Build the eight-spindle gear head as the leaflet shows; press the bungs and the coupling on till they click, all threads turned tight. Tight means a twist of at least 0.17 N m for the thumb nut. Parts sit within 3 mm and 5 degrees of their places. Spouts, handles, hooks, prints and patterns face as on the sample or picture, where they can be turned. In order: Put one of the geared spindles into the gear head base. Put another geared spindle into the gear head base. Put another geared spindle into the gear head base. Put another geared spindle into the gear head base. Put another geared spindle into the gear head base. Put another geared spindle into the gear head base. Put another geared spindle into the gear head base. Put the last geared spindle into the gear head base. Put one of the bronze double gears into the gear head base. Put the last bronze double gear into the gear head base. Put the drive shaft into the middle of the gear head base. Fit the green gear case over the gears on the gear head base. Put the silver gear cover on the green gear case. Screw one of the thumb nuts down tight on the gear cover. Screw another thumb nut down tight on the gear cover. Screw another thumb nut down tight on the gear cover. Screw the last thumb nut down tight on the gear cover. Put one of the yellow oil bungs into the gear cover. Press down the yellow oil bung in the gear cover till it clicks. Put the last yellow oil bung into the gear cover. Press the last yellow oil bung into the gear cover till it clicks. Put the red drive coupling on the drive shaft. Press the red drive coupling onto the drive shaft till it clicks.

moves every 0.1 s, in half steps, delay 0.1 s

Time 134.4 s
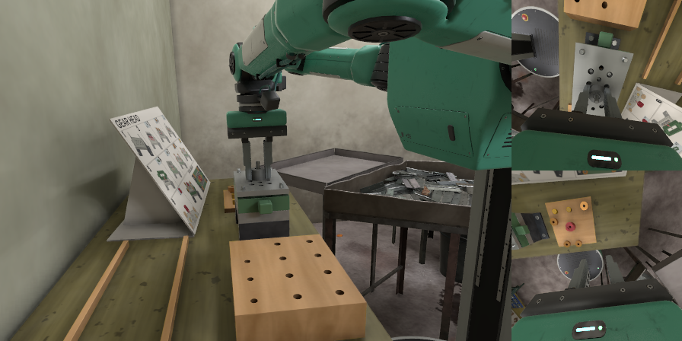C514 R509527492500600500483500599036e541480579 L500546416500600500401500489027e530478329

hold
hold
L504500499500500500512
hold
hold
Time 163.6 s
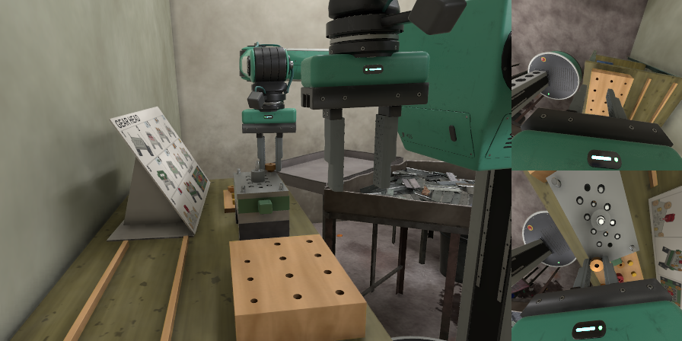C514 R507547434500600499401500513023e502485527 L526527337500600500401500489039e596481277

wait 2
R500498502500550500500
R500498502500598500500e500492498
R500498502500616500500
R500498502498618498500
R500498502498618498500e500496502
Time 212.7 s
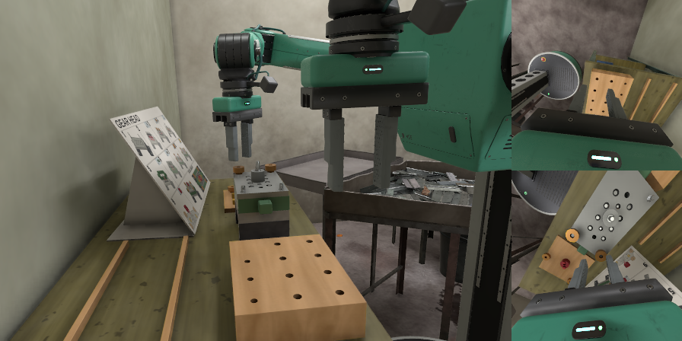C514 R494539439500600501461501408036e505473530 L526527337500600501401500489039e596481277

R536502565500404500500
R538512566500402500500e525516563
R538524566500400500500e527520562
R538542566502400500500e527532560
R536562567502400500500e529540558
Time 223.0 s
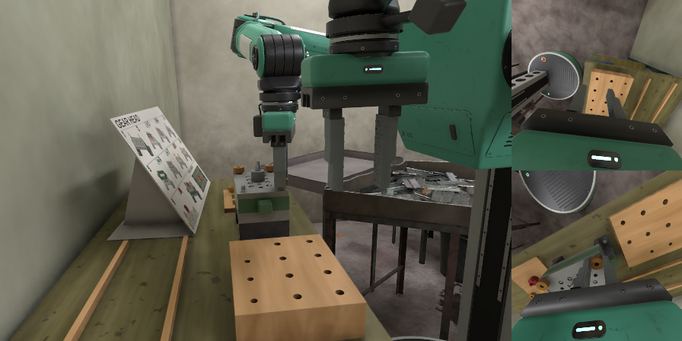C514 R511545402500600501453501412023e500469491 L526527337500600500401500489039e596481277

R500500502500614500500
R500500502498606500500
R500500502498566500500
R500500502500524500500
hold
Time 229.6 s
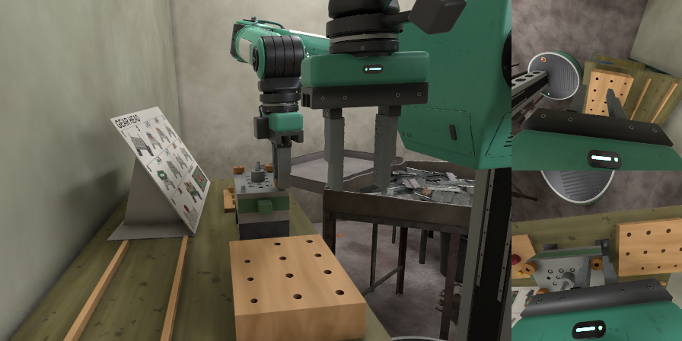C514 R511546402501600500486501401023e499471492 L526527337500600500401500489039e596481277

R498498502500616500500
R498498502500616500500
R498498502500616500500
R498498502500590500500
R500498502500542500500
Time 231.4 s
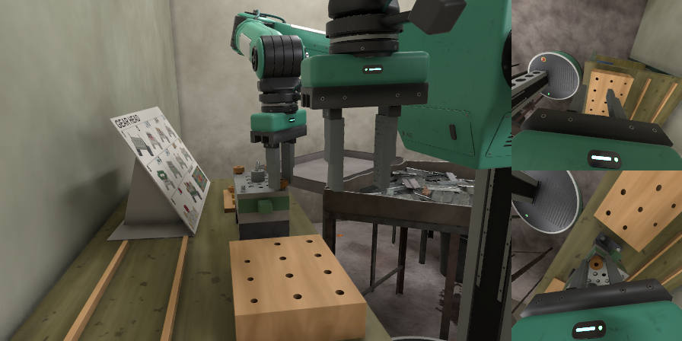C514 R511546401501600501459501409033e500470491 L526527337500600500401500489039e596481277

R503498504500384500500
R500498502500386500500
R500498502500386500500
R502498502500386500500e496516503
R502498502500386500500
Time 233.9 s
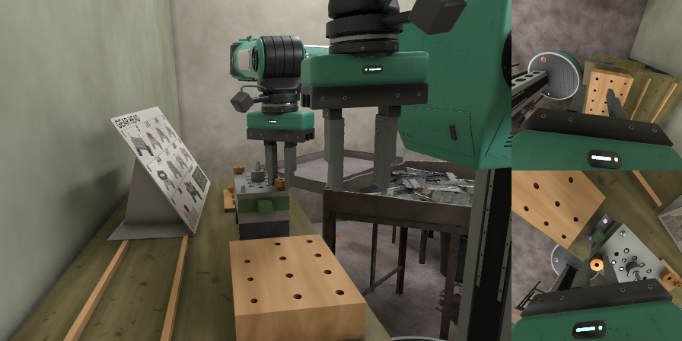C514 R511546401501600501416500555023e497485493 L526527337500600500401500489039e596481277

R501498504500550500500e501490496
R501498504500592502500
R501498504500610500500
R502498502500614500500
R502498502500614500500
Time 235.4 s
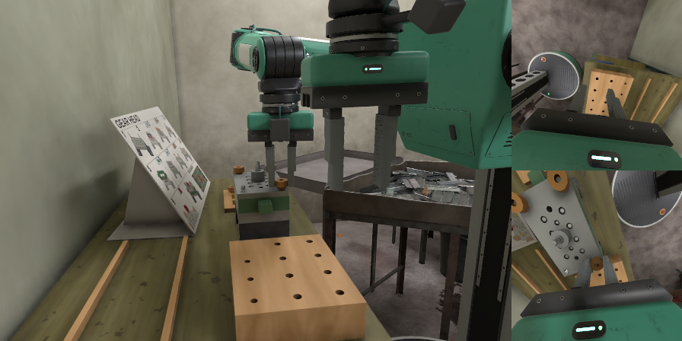C514 R511546402500600501595500470023e498476492 L526527337500600500401500489039e596481277

R500498500498614500500
R500498500498616500500
R498498500498616500500e504484497
R498498500498614500500
R498498500498614500500
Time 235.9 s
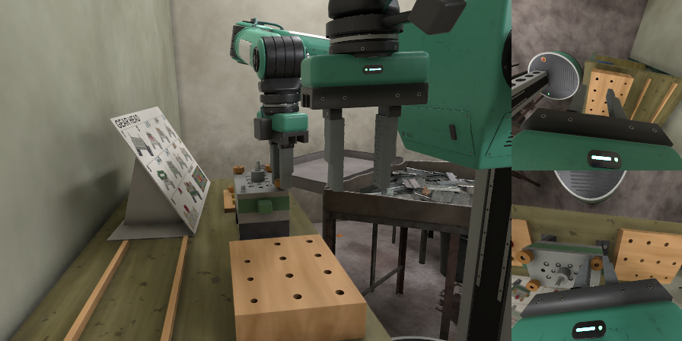C514 R511546402500600501507501400023e499472492 L527527337500600500401500489039e596481277

R498498502498616500500
R498498502498616500500
R498498502498614500500e505478495
R498498502500606500500
R498498502500566500500
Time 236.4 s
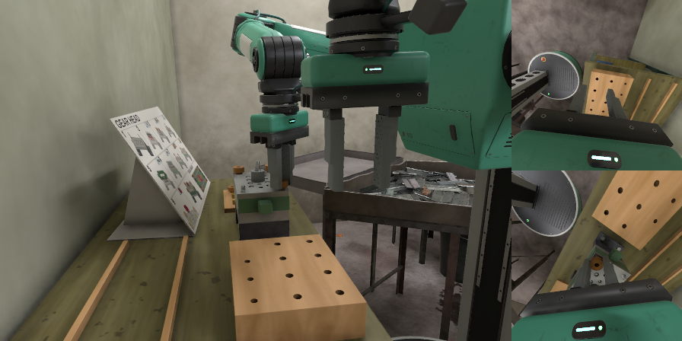C514 R511546401501600501421501439023e500467491 L526527337500600500401500489039e596480277

R498498502500522502510
hold
R501498504500500500500
hold
hold
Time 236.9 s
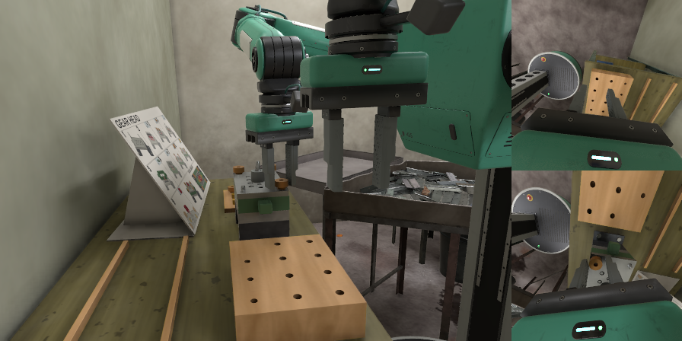C514 R510546402500600501411501455033e501466491 L526527337500600500401500489039e596481277

hold
hold
R502498502498452500500
R502498502500404500500
R502500502500390500500
R502500502500388500500
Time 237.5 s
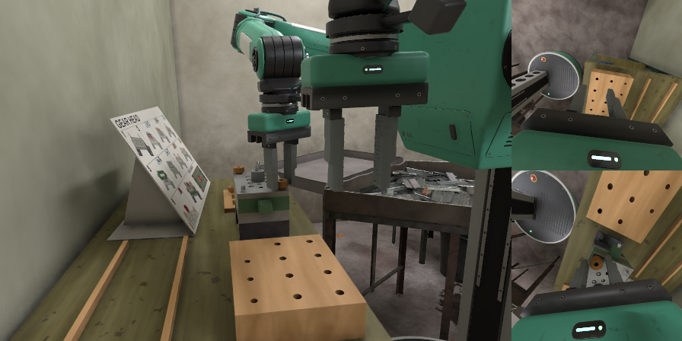C514 R511546402500600501440501420033e500470491 L526527337500600500401500489039e596481277

R501498504500386500500
R501498504500388500500
R502498502498388500500e498514498
R502498502498388502500
R500498502500388502500
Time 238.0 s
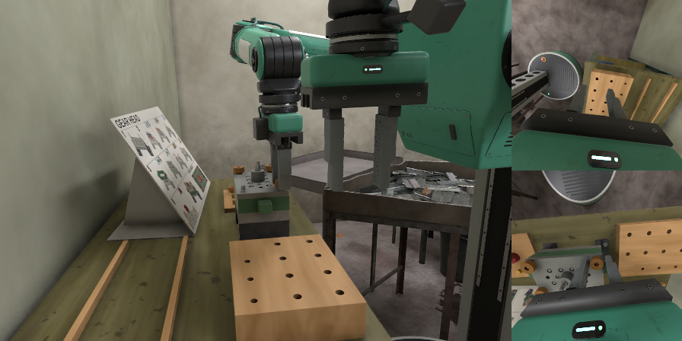C514 R511546401500600500551500414033e499474492 L526527337500600500401500489039e596481277

R501498504500388500500
R502498502500388500500
R502498502500388500500
R502498502500388500500
R501500504500388500500e498510502
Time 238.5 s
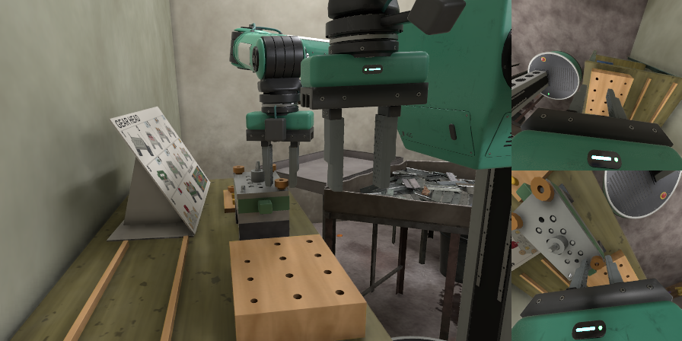C514 R511546401500600501600500503033e498478493 L526527337500600500401500489039e596481277

R501500504500386500500
R502498502500388500500
R502498502500388500500
R502498502500388500500
R502498502500388500500
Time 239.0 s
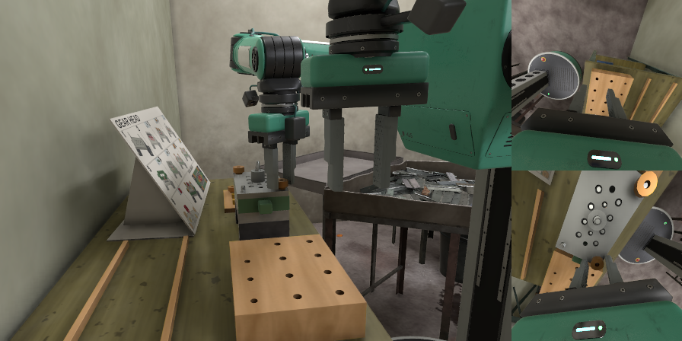C514 R511546402500600501554499584033e498481493 L526527337500600500401500489039e596481277

R502498502500388500500e500504498
R500498502500388500500
R500498502500394500500
R503498504500434500500
R503498504498478500467
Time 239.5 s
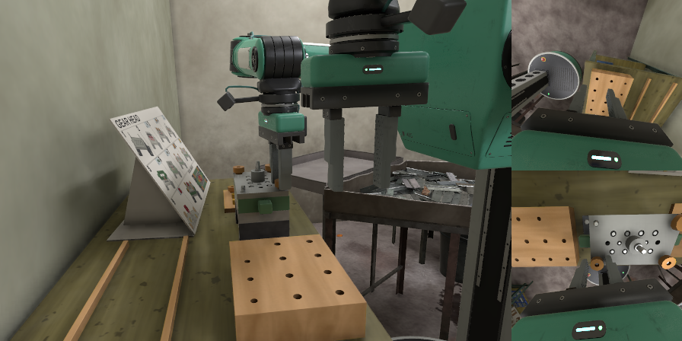C514 R511546401501600501459499591033e497483493 L526527337500600500401500489039e596481277

hold
R502500502500500500500
hold
R500500502500508500500
R500500502500548500500
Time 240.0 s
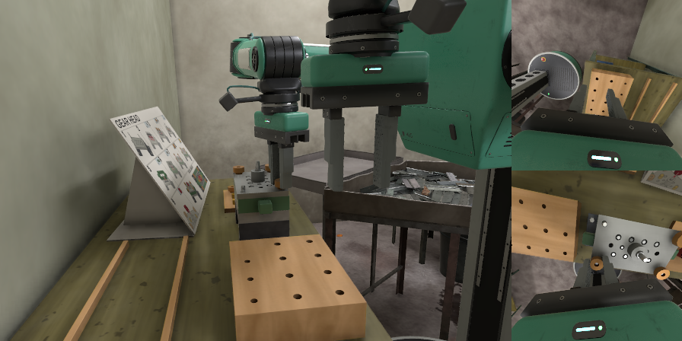C514 R511546402501600500455500590023e497483493 L526527337500600500401500489039e596481277

R500500502500590500500
R500500502500610500500
R500500502500612500500e501488496
R502500502500612500500
R502500502500612500500
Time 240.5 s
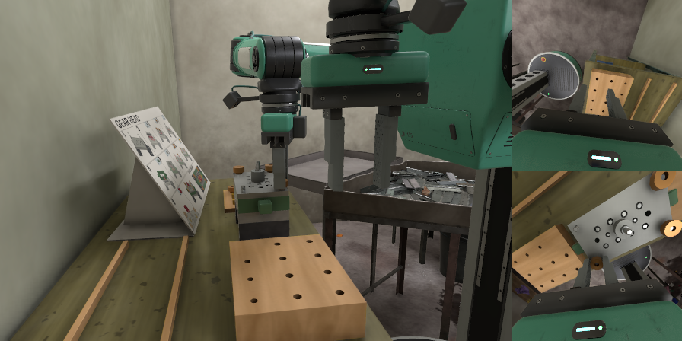C514 R511546402500600500541500591023e498481493 L526527337500600500401500489039e596480277

R500500502500612500500
R500500502500612498500
R500500502500612498500e502490498
R500500500500614500500
R500500500500614500500
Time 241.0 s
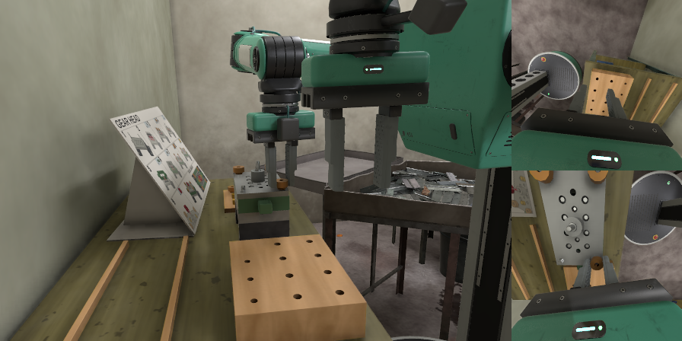C514 R511546402500600501600500508023e498478492 L527527337500600500401500489039e596481277

R500500500498612500500
R500500500498612500500
R500500500498612500500e503484495
R500500500498614500500
R500500500498614500500
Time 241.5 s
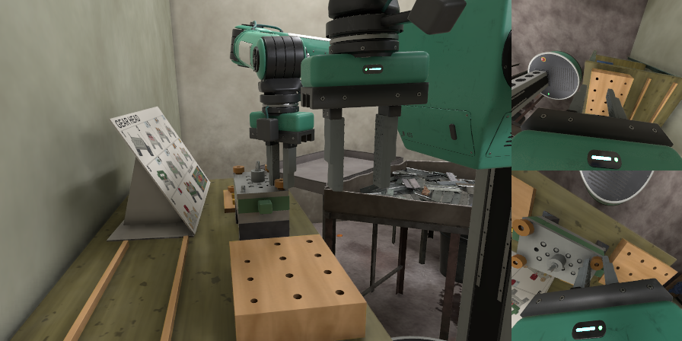C514 R511546402500600501555501416023e499474492 L526527337500600500401500489039e596481277

R500500502498612500500
R498500502498612500500
R498500502498612500500
R498500502498612502500e505478495
R498500502498612502500
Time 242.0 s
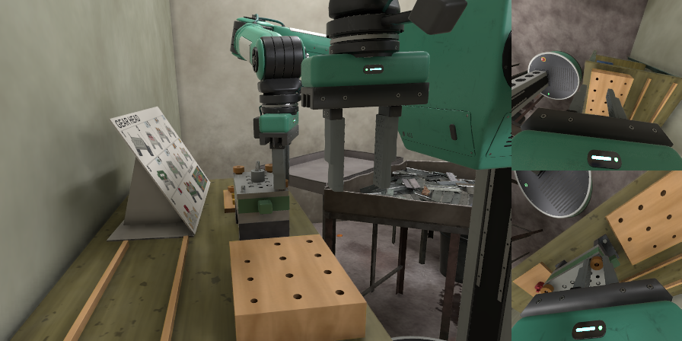C514 R511546402501600501453501412023e500470491 L526527337500600500401500489039e596481277

R500500502498606502500
R500500502498566502500
R500500502498522502510
hold
hold
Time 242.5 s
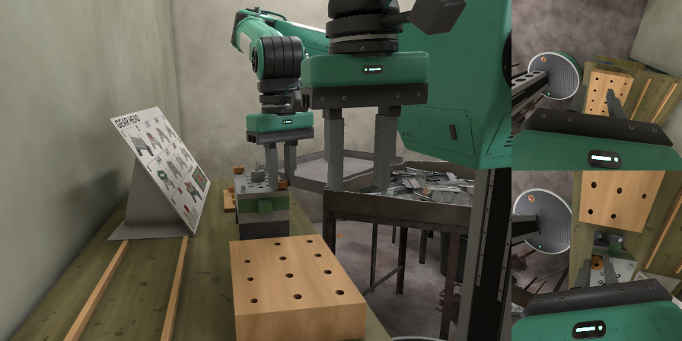C514 R511547402501600501410501456033e500467491 L526527337500600500401500489039e596481277

hold
hold
hold
R500498502500452500500
R500498502500402500500
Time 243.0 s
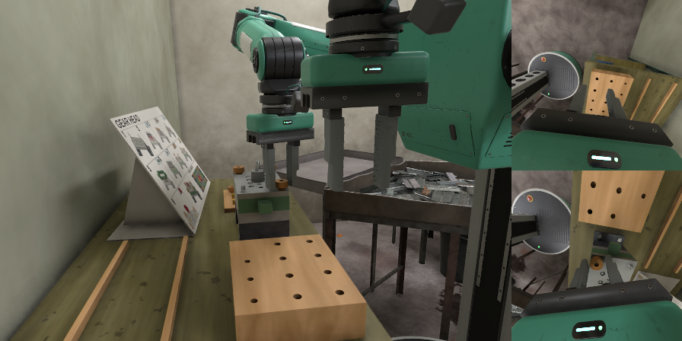C514 R511546401500600500418500443033e500468491 L526527337500600500401500489039e596481277

R501498504500386500500
R503498504500386500500
R502498502500386502500
R502498502500386502500
R502498502500384500500e498512498
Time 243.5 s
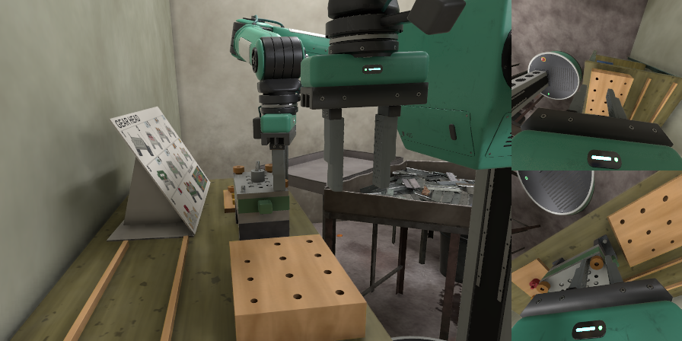C514 R511546401500600501512501401033e499473492 L526527337500600500401500489039e596481277

R501500504500386500500
R500500502500386500500
R502498502500384500500
R502498502500386500500
R503498504500386500500
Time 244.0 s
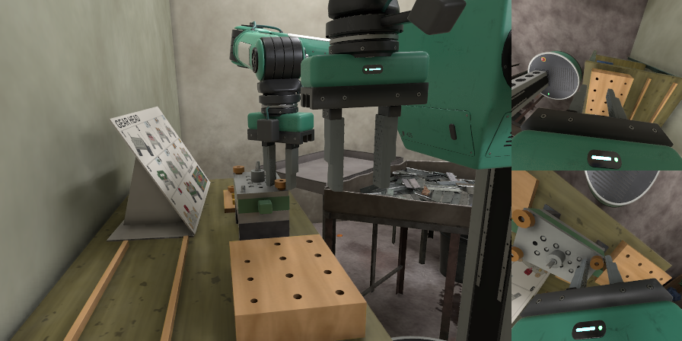C514 R511546401500600501590500456033e498477492 L526527337500600500401500489039e596480277

R502498502500386500500
R500498502500386500500e498510502
R500498502500386500500
R502498502500384500500
R503500504500386500500
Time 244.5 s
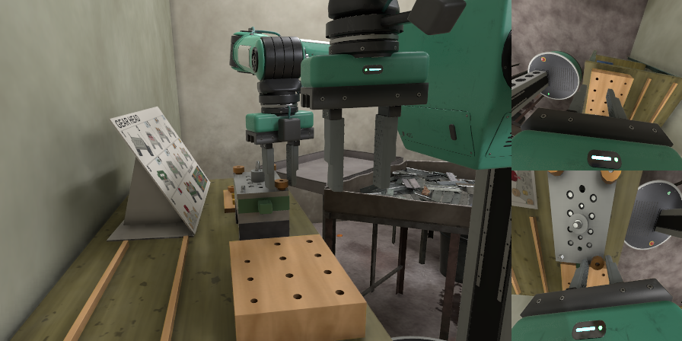C514 R511546401500600501581499558033e498480493 L526527337500600500401500489039e596481277

R503500504500386500500e498510502
R500498502500386500500
R500498502500386500500
R502498502500384500500
R502498502500386500500
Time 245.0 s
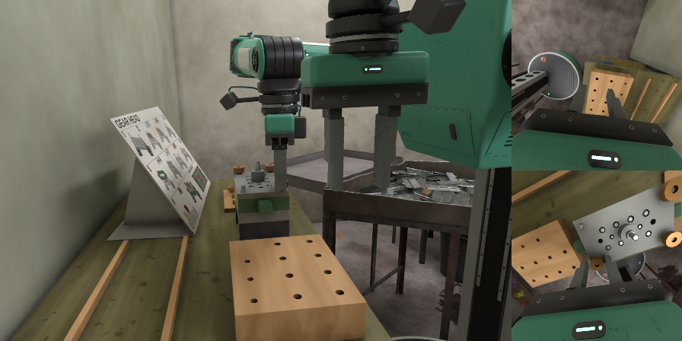C514 R511546402500600501474499597033e497483493 L526527337500600500401500489039e596480277

R502498502500386500500e500506498
R503498504500394500500
R503498504500434500500
R502500502500476500467
hold
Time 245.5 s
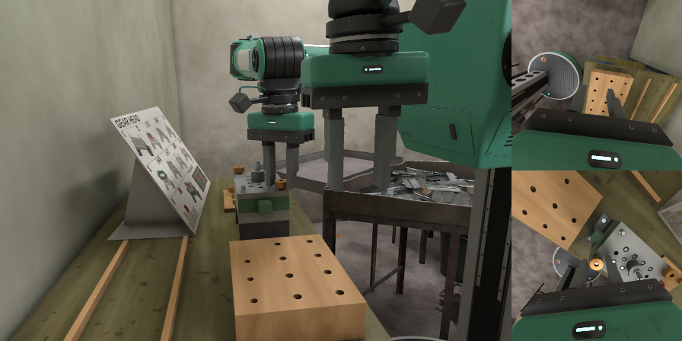C514 R511546402500600501417500555033e497484493 L526527337500600500401500489039e596480277

R500498502
hold
R501498504500508500500
R501498504500548500500
R500498502500592500500
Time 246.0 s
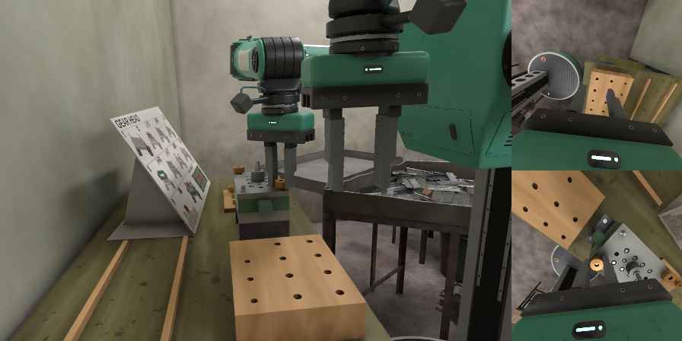C514 R511546401501600501426500567023e497484493 L526527337500600501401500489039e596480277

R500498502500610500500e501490496
R500498502500612500500
R502498502500612500500
R502498502500612500500
R502498502500612500500
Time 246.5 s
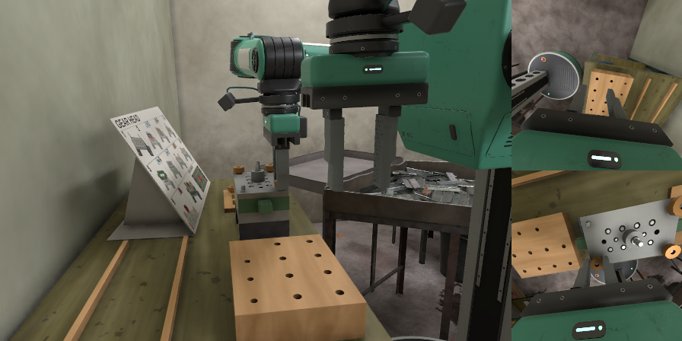C514 R511547402500600501522499598023e498482493 L526527337500600500401500489039e596481277

R502498502500612500500
R502498502500614500500e502486498
R500498502500612500500
R500498502500612500500
R500498500500614500500
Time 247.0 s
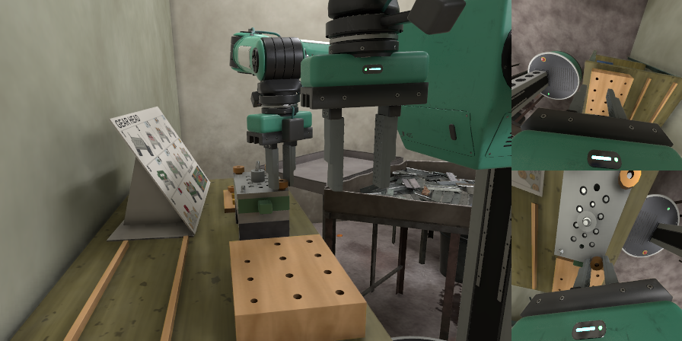C514 R511547402500600501596499527023e498479493 L526527337500600500401500489039e596481277

R500498500500614500500
R500498500500612500500
R500498500500612500500e502488498
R500498500498612500500
R500498500498614500500
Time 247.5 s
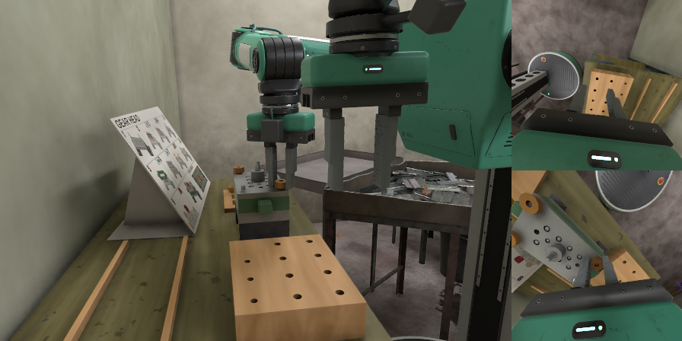C514 R511547402500600501577500437023e498476492 L526527337500600500401500489039e596481277

R500498500500614500500e503482495
R500498500500612500500
R498498502498610500500
R498498502498600500500
R498498502500584500500
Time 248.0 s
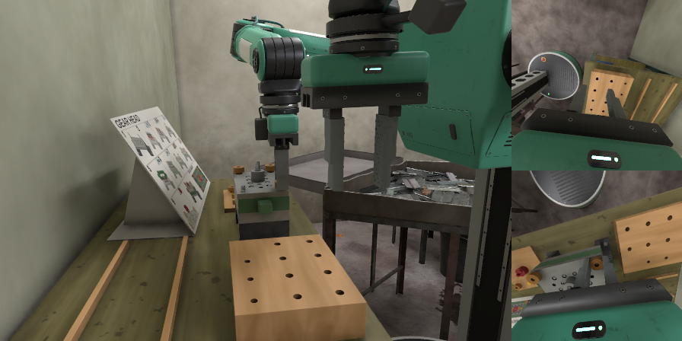C514 R511547402500600501483501401023e499472492 L526527337500600500401500489039e596481277

R498498502500550500500
R498498502500520500500
hold
hold
R498498502500504502513
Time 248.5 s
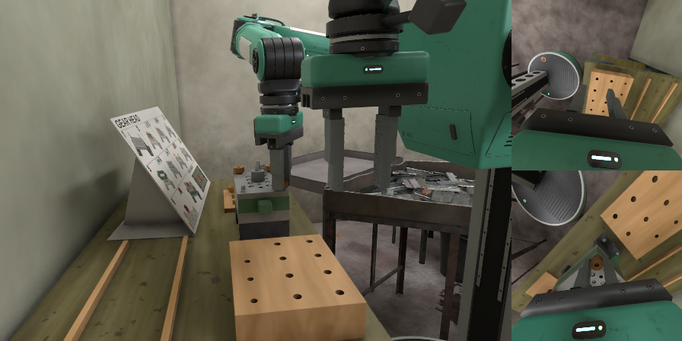C514 R511547402501600501456501410023e499471491 L526527337500600500401500489039e596480277

hold
hold
hold
hold
R502488502
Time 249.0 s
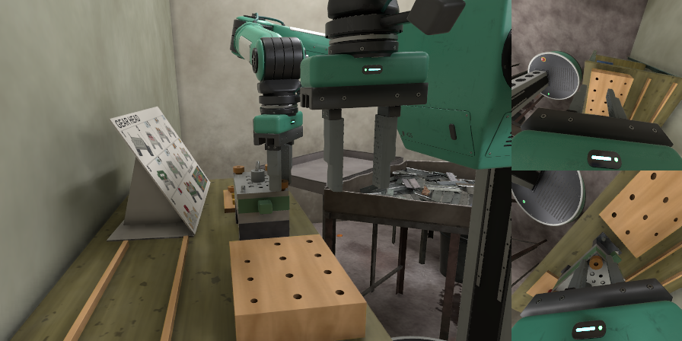C514 R511547402500600501454501411036e499471491 L526527337500600500401500489039e596480277

R503474504
R501458508498496500500
R497446517498492500500
R487456541500480500500
R479476565500464500500
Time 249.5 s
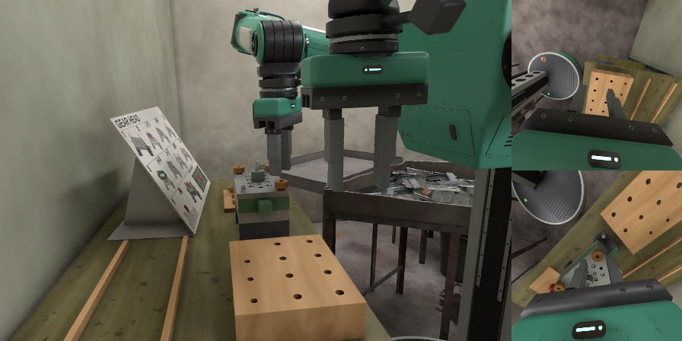C514 R509536406500600500462500408036e500466497 L526527337500600501401500489039e596480277

R472490582500454500500
R470496593502448500500
R468500597502444500500
R468500595500444500500e516514593
R466502595500444500500
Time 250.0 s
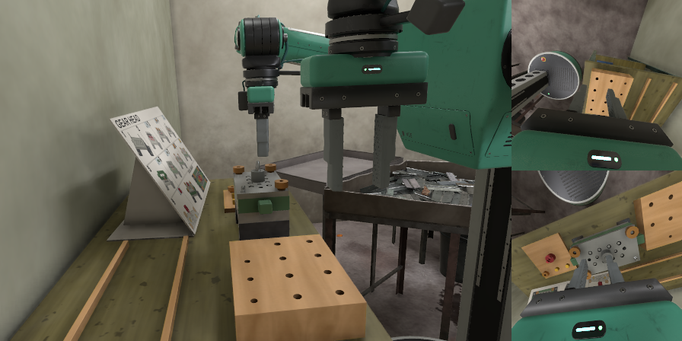C514 R501536428500600501505500400036e503469522 L526527337500600501401500489039e596481277

R466508597500444500500
R468528597500444500500
R466548597502444502500
R466564595502444502500e532538576
R466570595500444500500e535540569
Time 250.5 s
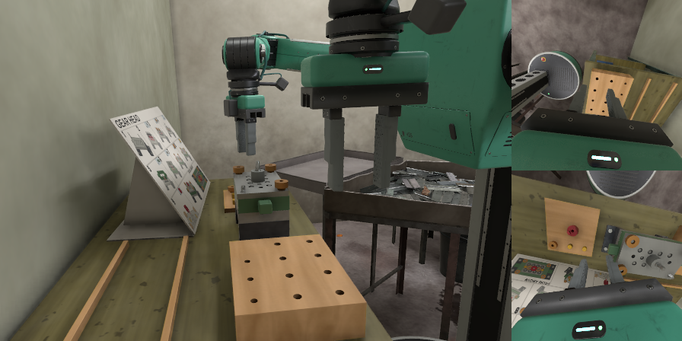C514 R492544454500600501555500416036e511478546 L526527337500600500401500489039e596481277

R466574595500444500500e536544565
R468572593500446502500e537538559
R474562582500452502500
R479550565500462500500
R485530539500476500500
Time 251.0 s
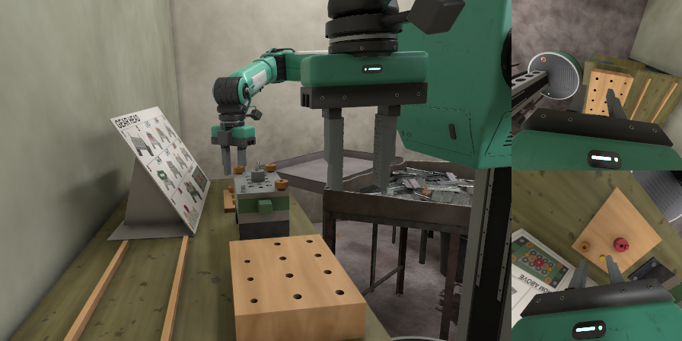C514 R484563478500600500588500452036e521488562 L526527338500600500401500489039e596481277

R493514519500488502500
R499502506
hold
R502498500
hold
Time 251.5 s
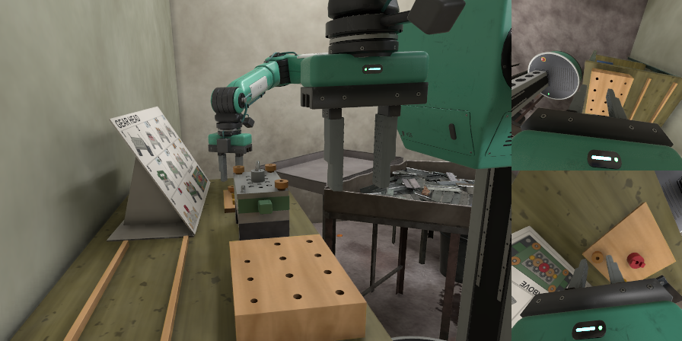C514 R482566482500600500591500460036e522489563 L526527338500600500401500489039e596481277

hold
hold
hold
R502498498
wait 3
R504504499500508500500
R504512499500516500500
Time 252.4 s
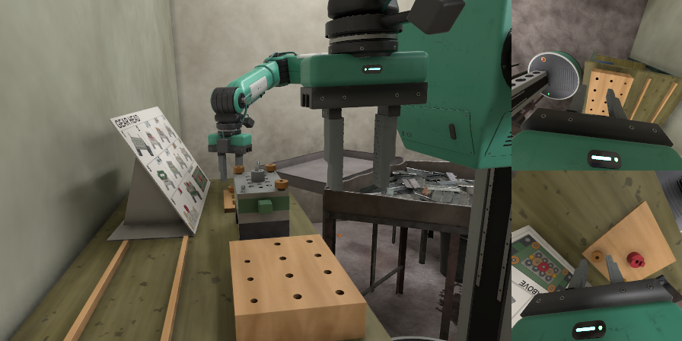C514 R482566481500600500590500457036e522489563 L526527338500600500401500489039e596481277

R502522500500514500500
R502528500500508500500
R502522502
R502512502500500500464
R502504502
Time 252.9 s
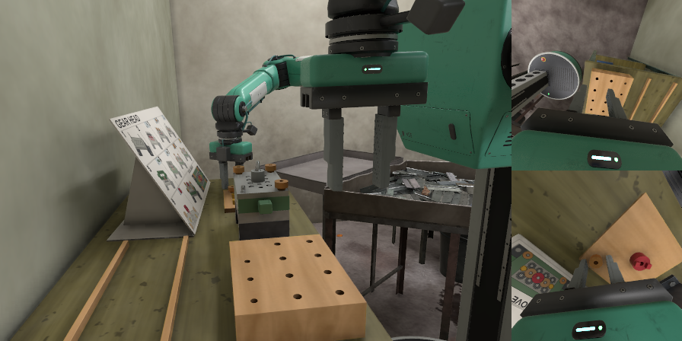C514 R482572481500600501587500451036e521492562 L526527337500600500401500489039e596481277

hold
hold
hold
R502488500
R501474496500494500500
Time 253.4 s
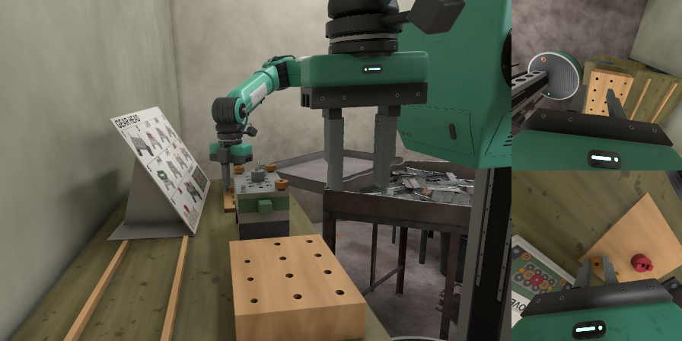C514 R482572481500600500587500451023e521491562 L526527338500600500401500489039e596481277

R505448481500476500500e492474489
R509424460500456500500e481464475
R513410437502430500500e470460459
R514410418502408500500e462458444
R515416410500398500500e460462434
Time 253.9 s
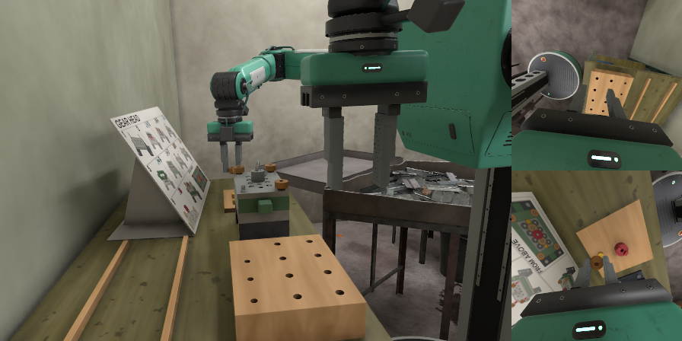C514 R484550465500600501599500512023e516482554 L526527337500600500401500489039e596481277

R515424410500396500500
R517450410500396500500
R517474410500396500500
R515488410500396500500
R515496410500396500500e467502414
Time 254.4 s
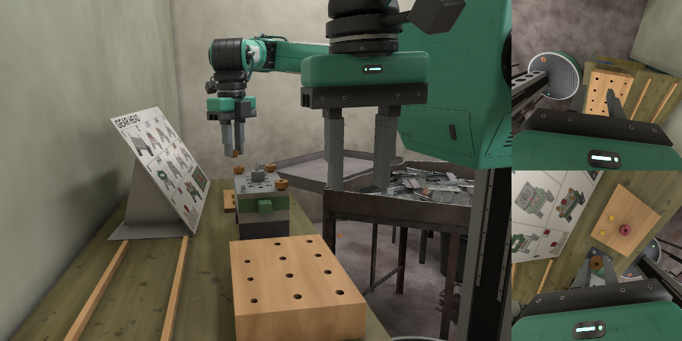C514 R488540440500600501544499590023e505478533 L526527337500600500401500489039e596481277

R515500410500396500500e471504414
R515498410500394500500e476504411
R515498412500394500500
R515498412498396500500
R515498412498398500500
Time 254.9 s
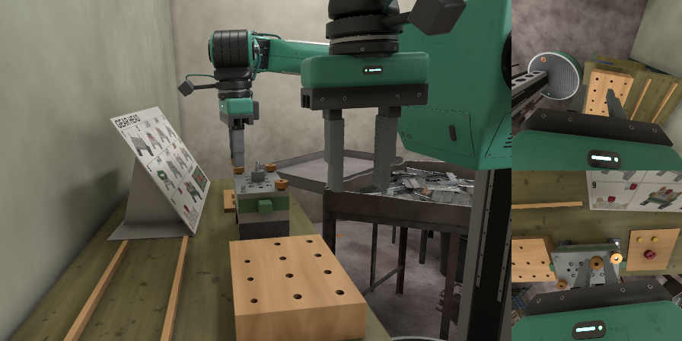C514 R491540414501600501448500586023e499479509 L526527337500600500401500489039e596481277

R514498416500400500500
R512500431500416502500
R509502450498438502500
R505506473498464500500e500502467
R503510491500486500500e500504488
